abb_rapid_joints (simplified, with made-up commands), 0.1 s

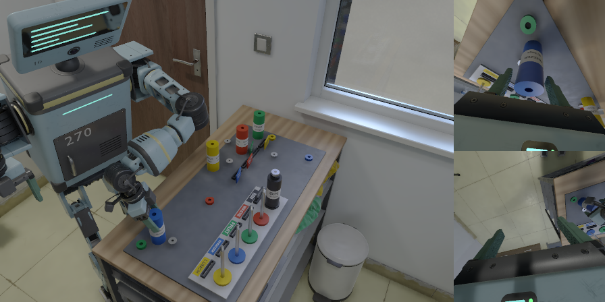R joints 125 68 -80 117 -73 108 -137, 375 -333 358, 9 1 -100, -17 99 0, 110. L joints 104 2 -103 92 76 -94 142, 438 -7 111, 24 29 -93, -78 63 0, 67. Torso joints 490. Base. Camera 1141 -373 1025, -55 54 -64, 70 72 0
T_ROB_R: MoveAbsJ [125.0,67.6,-80.1,117.3,-72.5,107.9,-136.7], v10, fine, tool0;
T_ROB_R: g_MoveTo 110.0;
T_ROB_L: MoveAbsJ [103.9,1.6,-103.2,91.9,75.6,-94.1,142.3], v10, fine, tool0;
T_ROB_L: g_MoveTo 67.5;
Set_torso [490.1];
Set_base [0.0,0.0,0.0];

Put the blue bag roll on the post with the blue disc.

T_ROB_L: g_MoveTo 42.5;
